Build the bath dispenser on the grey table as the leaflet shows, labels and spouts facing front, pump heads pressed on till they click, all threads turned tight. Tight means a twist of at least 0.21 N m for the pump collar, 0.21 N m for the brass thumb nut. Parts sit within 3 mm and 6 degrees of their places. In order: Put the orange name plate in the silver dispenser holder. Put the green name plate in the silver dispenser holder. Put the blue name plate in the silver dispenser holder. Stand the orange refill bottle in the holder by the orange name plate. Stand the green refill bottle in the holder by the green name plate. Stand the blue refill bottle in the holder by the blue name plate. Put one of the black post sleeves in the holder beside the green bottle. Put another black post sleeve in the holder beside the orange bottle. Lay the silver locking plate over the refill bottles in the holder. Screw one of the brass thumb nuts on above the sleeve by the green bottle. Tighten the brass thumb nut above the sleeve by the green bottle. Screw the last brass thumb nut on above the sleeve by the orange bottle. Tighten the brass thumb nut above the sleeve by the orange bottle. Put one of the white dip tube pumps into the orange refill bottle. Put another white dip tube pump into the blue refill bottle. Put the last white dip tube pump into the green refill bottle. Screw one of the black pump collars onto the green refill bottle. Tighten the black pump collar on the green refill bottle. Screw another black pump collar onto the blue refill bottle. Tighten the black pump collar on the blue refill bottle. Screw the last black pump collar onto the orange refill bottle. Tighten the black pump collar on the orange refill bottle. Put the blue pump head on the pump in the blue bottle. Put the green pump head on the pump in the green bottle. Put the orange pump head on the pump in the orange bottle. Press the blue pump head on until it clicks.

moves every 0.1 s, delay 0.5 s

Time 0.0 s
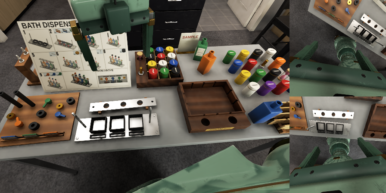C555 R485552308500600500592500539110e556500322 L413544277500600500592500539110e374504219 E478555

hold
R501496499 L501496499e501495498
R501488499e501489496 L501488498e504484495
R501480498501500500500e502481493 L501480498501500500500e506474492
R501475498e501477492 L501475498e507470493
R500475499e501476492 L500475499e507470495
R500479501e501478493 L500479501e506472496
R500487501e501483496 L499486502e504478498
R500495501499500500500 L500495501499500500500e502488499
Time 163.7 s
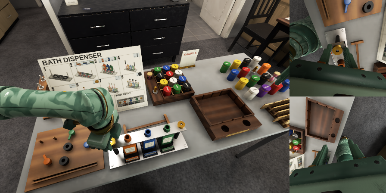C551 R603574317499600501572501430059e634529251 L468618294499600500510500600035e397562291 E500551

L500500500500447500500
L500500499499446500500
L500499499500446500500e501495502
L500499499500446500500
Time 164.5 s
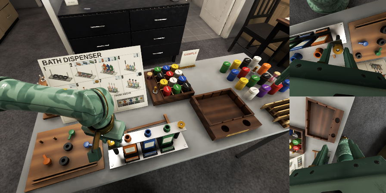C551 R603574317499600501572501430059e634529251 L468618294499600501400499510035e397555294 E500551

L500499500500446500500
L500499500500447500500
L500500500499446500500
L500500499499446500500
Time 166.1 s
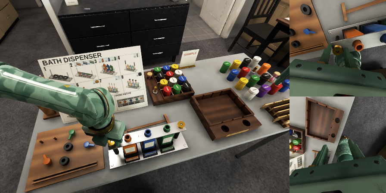C551 R603574317499600501572501430059e634529251 L468618294499600501600501490035e400543297 E500551

L500499499
hold
L500499500500500500480
hold
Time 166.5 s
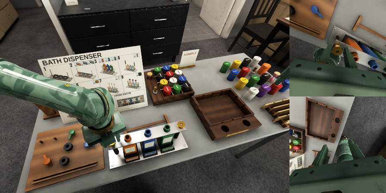C551 R603574317499600501572501430059e634529251 L468618294499600500587501549035e401540298 E500551

hold
hold
L500500500500502500500
L500500500500518500500e498506499
L500500500500538500500
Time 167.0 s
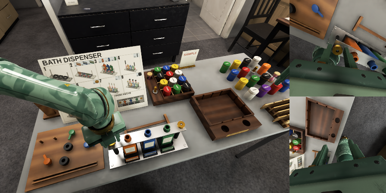C551 R603574317499600501572501430059e634529251 L468618294499600500587501550026e401540298 E500551

L500500500500550500500
L500500500500554500500
L500500500500554499500
L500500500500554499500
L500500500500554500500
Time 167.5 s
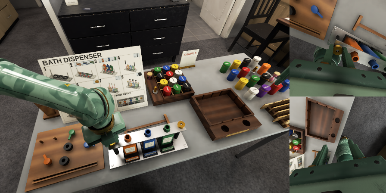C551 R603574317499600501572501430059e634529251 L468618294499600500591501541025e401541298 E500551

L499500500500554500500
L499500500500554499500e496511496
L499500500500554499500
L499500501500553500500
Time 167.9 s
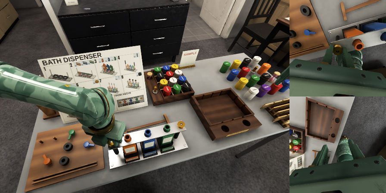C551 R603574317499600501572501430059e634529251 L468618294499600500595502468025e400543297 E500551

L499500501500553500500
L499500501501554500500
L499500501501554500500
L499500502501554500500
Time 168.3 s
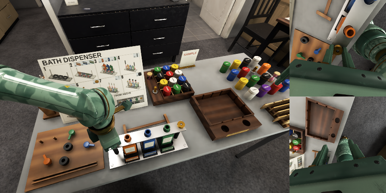C551 R603574317499600501572501430059e634529251 L468618294498600500544501410025e399546296 E500551

L499500502501554500500
L499500502501554499500e498510496
L499500502501554499500
L500500502501554499500
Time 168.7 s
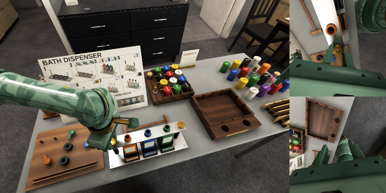C551 R603574317499600501572501430059e634529251 L468618294499600500468500405025e398549296 E500551

L500500502501553499500
L500500502501554499500e498510496
L500500502501554499500
L500500502501554499500
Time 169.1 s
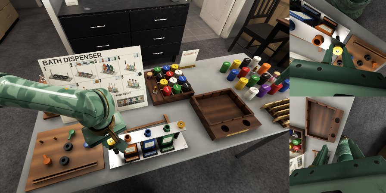C551 R603574317499600501572501430059e634529252 L468618294499600500410499456025e398552295 E500551

L501500502501554499500
L501500502500554499500
L501500502500553499500
L501500502500553499500e499512495
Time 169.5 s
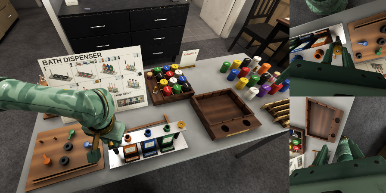C551 R603574317499600501572501430059e634529251 L468618294498600500405498532025e397555294 E500551

L501500502500552499500
L501499502500537499500
hold
L501499501500503499500
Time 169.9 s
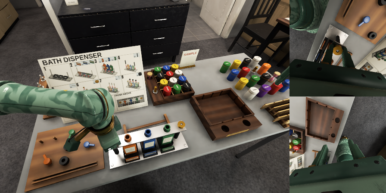C551 R603573317499600501572501430059e634529251 L468618294498600500456499590025e397558293 E500551

hold
L500500500500500500500
hold
hold
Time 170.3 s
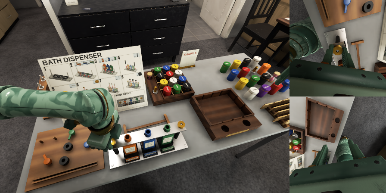C551 R603574317499600501572501430059e634529251 L468618294498600500523500597025e397562291 E500551

hold
L500500500500500500500
hold
hold
hold
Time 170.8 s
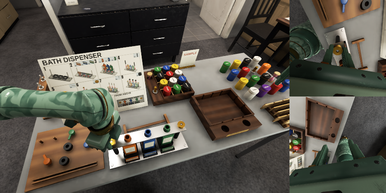C551 R603574317499600501572501430059e634529251 L468618294498600500526500597025e397562291 E500551

hold
L500500500500500500510
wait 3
L500499499500489500500
L501499500500469499500
L501499501500453499500
L500500501500447500500
L500500500500446501500
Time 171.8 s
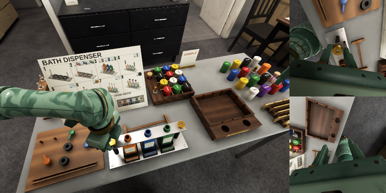C551 R603574317499600501572501430059e634529251 L468618294498600500526500597035e397562291 E500551

L500499499500446500500
L500499499500446500500
L500500499500446500500
L500500500500446500500
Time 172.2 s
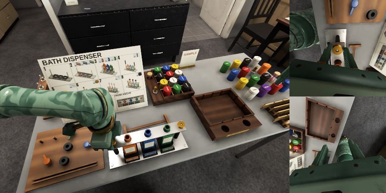C551 R603574317499600501572501430059e634529251 L468618294499600500488500599035e397561291 E500551

L500499500500446500500e501495502
L500499500500447500500
L500500499500447500500
L500500499500446500500
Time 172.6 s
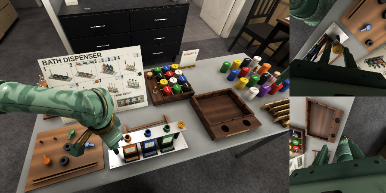C551 R603574317499600501572501430059e634529251 L468618294499600501421499561035e397557293 E500551

L500499499499446500500
L500499500499446500500
L500500500500446500500
L499500500500446500500
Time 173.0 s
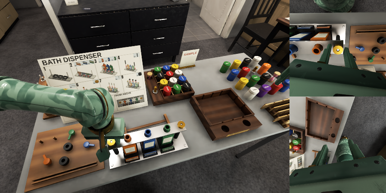C551 R603574317499600501572501430059e634529251 L468618294499600501401499487035e397554294 E500551

L500499499500446500500
L500499499500446500500e501496501
L500500500499447500500
L500500500499447500500
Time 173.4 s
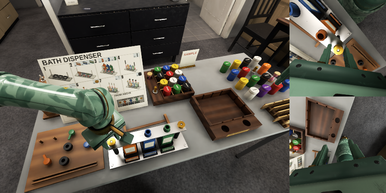C551 R603574317499600501572501430059e634529251 L468618294499600501439500421035e398550295 E500551

L500500500500446500500
L500499499500446500500
L500499499500446500500
L500500499500456500500
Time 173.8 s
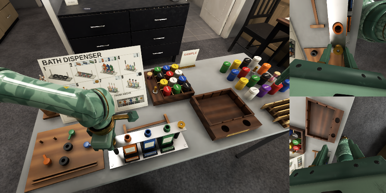C551 R603574317499600501572501430059e634529251 L468618294499600501513501401035e399548296 E500551

L500500500500477500500
L499500500500493500500
hold
L500499499
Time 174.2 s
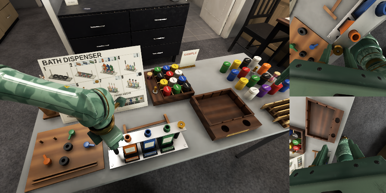C551 R603574317499600501572501430059e634529251 L468618294499600501579501439035e399545297 E500551

hold
hold
L500500500500500500480
hold
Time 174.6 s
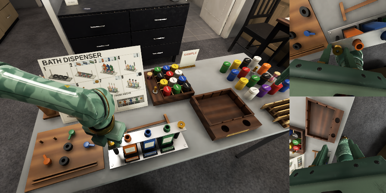C551 R603574317499600501572501430059e634529251 L468618294499600501597501475035e400543297 E500551

hold
hold
L500500499500510500500
L500500500500529500500
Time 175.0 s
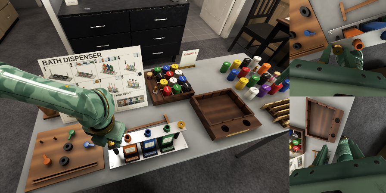C551 R603574317499600501572501430059e634529251 L468618294499600501597502475035e400543297 E500551

L499500500500545500500
L499500500500551500500e497510497
L499500500500552500500
L499500500500552500500
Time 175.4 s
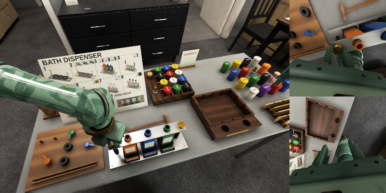C551 R603574317499600501572501430059e634529251 L468618294499600501597501475025e400543297 E500551

L499500500500552500500
L499500501500552500500
L499500501500551500500
L499500501500551500500
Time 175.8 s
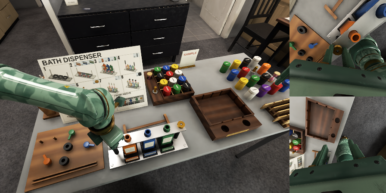C551 R603574317499600501572501430059e634529251 L468618294499600501569501428025e399545296 E500551

L499500501500552500500
L499500502500552500500e497510497
L499500502500552500500
L499500502501552500500
